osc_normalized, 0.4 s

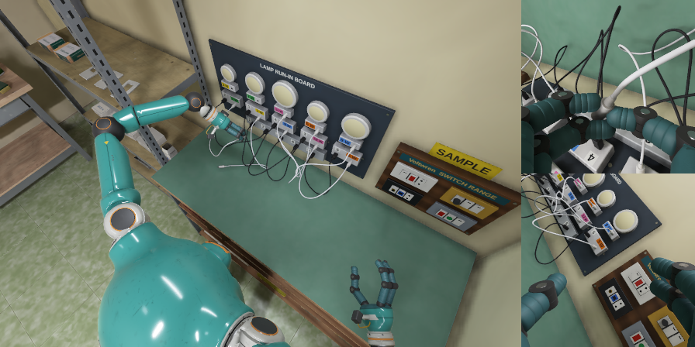R 380 -367 259, 80 60 7, 27 -46 85, 79, tips 0 -48 146, 12 47 147, -12 48 147. L 577 256 218, 30 -59 -75, 20 81 -56, 0, tips 0 8 129, 12 -13 131, -12 -1 128. Base. Camera 92 -286 1024, 40 39 -83, 61 -79 -7

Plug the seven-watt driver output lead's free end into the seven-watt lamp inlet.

[0.000, 0.000, 0.000, 0.000, 0.000, 0.000, -0.26, 0.000, 0.000, 0.000, 0.000, 0.000, 0.000, 0.000, 0.000, 0.000, 0.185, 0.084, 0.180, -0.049, 0.138, 0.417, 0.99, 0.000, 0.000, 0.000, 0.000, 0.000, 0.000, 0.000, 0.000, 0.000, 0.000, 0.000, 0.000]
